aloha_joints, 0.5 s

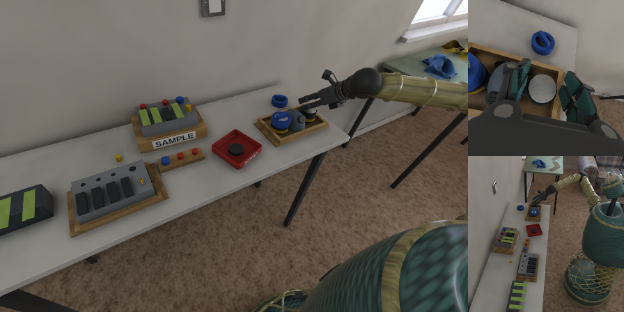R joints 129 77 61 131 64 66 60, 685 -364 88, 71 0 -70, 0 -100 0, 64. Torso joints 420. Base. Camera 189 288 568, 58 -37 -73, -49 -87 5
[2.257, 1.337, 1.065, 2.284, 1.124, 1.144, 1.055, 0.57, 0.420, 0.000, 0.000, 0.000]

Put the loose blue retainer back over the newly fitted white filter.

[2.273, 1.167, 1.126, 2.043, 1.485, 1.270, 0.627, 0.60, 0.421, 0.000, 0.000, 0.000]
